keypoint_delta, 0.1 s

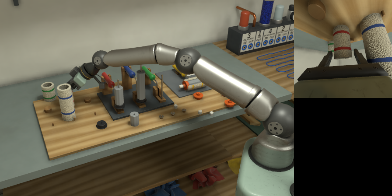R -365 726 1216, -76 64 5, -6 0 -100, 70. Base. Camera 825, -1 54 84, 100 1 0

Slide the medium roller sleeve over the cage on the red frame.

R500500501499500482501500518 B500500500
